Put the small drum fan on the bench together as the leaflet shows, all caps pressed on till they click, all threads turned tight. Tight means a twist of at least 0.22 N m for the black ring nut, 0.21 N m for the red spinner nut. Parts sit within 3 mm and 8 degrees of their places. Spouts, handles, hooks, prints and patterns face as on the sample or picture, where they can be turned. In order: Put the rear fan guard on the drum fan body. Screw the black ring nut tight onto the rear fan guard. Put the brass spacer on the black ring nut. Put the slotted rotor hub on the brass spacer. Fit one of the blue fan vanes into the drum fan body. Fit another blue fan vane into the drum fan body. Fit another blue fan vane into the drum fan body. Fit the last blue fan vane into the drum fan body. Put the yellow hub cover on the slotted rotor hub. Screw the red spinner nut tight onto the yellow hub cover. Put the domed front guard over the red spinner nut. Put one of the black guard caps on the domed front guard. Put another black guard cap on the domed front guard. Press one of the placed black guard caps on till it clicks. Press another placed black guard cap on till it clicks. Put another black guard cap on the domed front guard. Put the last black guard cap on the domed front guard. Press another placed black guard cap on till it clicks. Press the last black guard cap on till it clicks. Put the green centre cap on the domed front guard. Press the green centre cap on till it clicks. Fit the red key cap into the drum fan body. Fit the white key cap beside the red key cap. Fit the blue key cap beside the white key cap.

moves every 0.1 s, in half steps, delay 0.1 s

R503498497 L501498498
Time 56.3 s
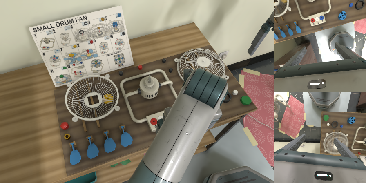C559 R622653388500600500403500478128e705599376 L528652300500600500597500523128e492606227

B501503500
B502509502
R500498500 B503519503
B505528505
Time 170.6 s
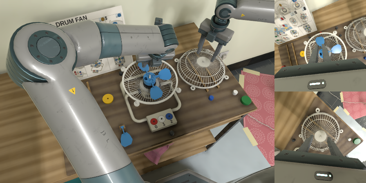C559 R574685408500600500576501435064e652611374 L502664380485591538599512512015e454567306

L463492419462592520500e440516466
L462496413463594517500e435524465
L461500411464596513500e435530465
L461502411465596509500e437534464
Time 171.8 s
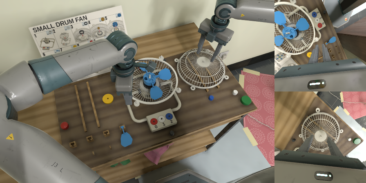C559 R574685408500600500576501435064e652612374 L485670337504599488482489402015e423587286

L477562442479596474500e469576500
L480568445480594470500e474580502
L481570447483594467500e475582500
L484566452485586465500e480580501
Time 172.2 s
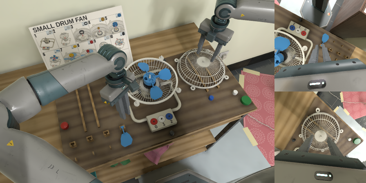C559 R574685408500600500576500435064e652611374 L481680329509596474435486425015e418597286

L485558458487576466500e483566498
L488544468489558472500
L492530477493540479500
L497516486497522488500
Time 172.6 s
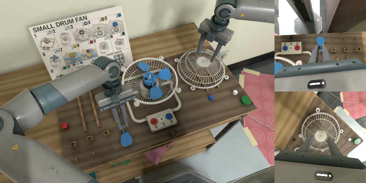C559 R574685408500600500576500435064e652612374 L479690322514591462408497461015e415609285

hold
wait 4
L502498500
hold
hold
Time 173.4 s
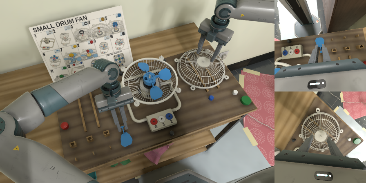C559 R574685408500600500576500435064e652612374 L478692321514591460406500467015e414611285

L502512500
L502528500500502500500
L502544500
L502550500
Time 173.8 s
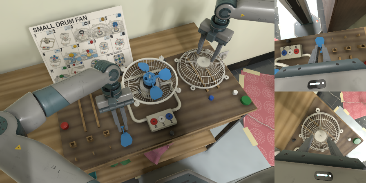C559 R574685408500600500576500435064e652612374 L479695321514591460406500467015e415613286

L500546500
L500536498
L500522498
L501510498
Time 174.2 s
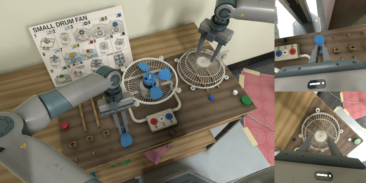C559 R574685408500600500576500435064e652612374 L479703321514590460405500467015e415617287

hold
hold
hold
L501498498500500500484
hold
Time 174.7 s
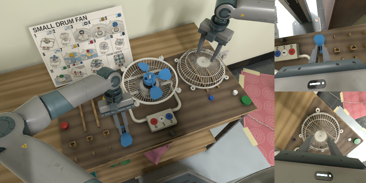C559 R574685408500600500576500435064e652612374 L479704321514591460405500467015e415618287

hold
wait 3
L502490500e503488503
L502478500
L500464500500498502500
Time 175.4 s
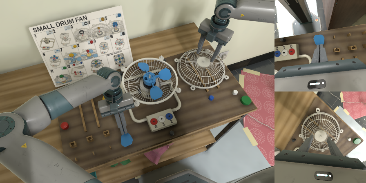C559 R574685408500600500576500435064e652612374 L479703321514590460406500467003e415618287

L500452500501496504500
L499440504499480513500
L496430509498458525500
L492426518497434538500e516434508
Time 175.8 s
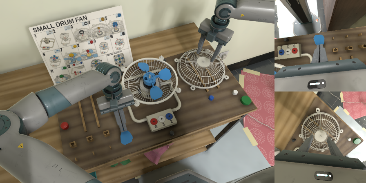C559 R574685408500600500576500435064e652612374 L479696322513591461407498464003e415613286

L489428523497418546500e524430515
L488434526498408550500e529426516
L488438526499406552500e531428515
L488440526502404551500e532428513
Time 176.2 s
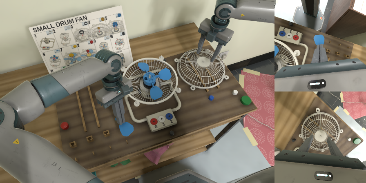C559 R574685408500600500576500435064e652611374 L477684326507593463435476427002e418601288

L488440526504404550500e533428510
L490440525506404548500e537428509
L490440525508404548500e539428507
L490440525510404547500e543430508
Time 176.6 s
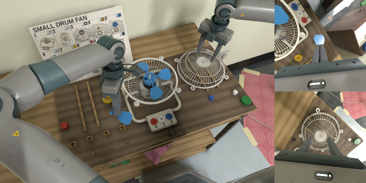C559 R574685408500600500576500435064e652611374 L474672331498594466503466406002e425585289

L490440527512404547500e545430505
L492446527516404546500e549432508
L497452530517402545500e546446511
L503460530519402545500e542464518
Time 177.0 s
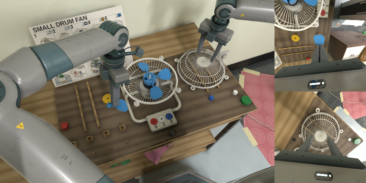C559 R574685408500600500576500435064e652612374 L473663335491595469556479420002e431575289

L508468533521402542500e546470526
L515476535523402542500e541482531
L521484536524402539500
L528494538526402539500e548492542
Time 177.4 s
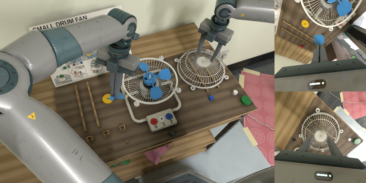C559 R574685408500600500576500435064e652611374 L474657341483595473594507466002e439568292

L533500541530404538500e557492546
L537508542532404537500e560496549
L540510544534404537500e560502551
L542512543536404536500e568500549
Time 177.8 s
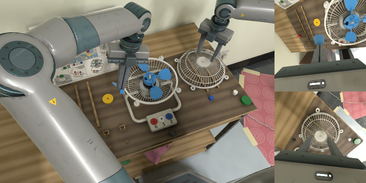C559 R574685408500600500576500435064e652611374 L479657349476594476592530526002e448566300

L542512543537404534500e562510550
L542512543539404533500e567506547
L542512543543404532500e563512546
L540514544545406532500e565514546
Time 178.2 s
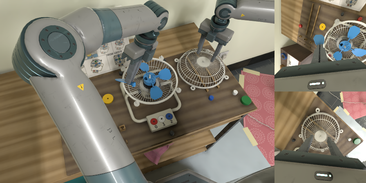C559 R574685408500600500576500435064e652611374 L486660357468592479553536577002e459566308

L542514543547406530500
L539520542546412528500
L536530538544418526500
L528542528534438520500
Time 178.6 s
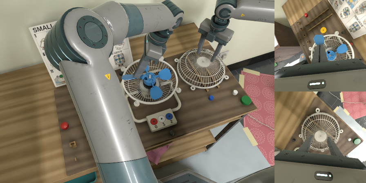C559 R574685408500600500576500435064e652611374 L493663365461590483495517598002e471567315

L514546515521464511500
L503538503
L500522498504496499500
hold
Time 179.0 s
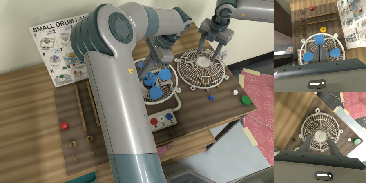C559 R574685408500600500576501435064e652611374 L497670370456589485467500595002e480570320

hold
hold
hold
L497502497501500498500
